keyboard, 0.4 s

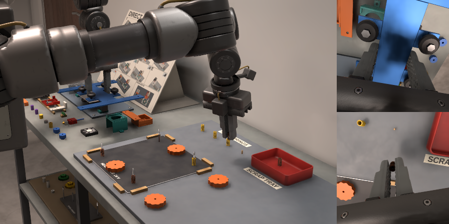R 150 511 1188, 12 98 16, 81 0 -59, 9. L -206 481 1419, 0 100 0, -85 0 -52, 44. Camera 1456, 0 36 93, 100 1 0

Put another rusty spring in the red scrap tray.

R> d73 f6 s43 e8 x4 L> x10
